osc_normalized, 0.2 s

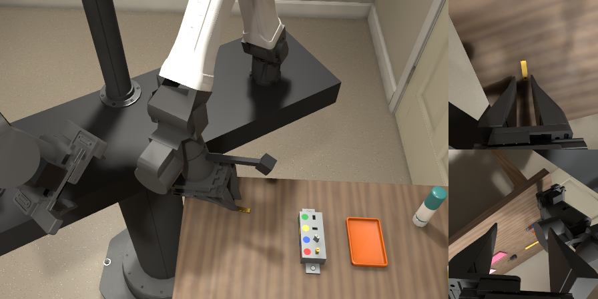R 243 -145 186, 16 56 -81, -39 79 47, 75. L 298 79 20, 19 19 -96, 69 -73 -1, 22. Camera 652 -153 708, -53 31 -79, 50 86 0

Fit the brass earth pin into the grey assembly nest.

[0.000, 0.000, 0.000, 0.000, 0.000, 0.000, -1.00, 0.001, -0.015, 0.005, 0.173, -0.196, -0.009, 0.42]
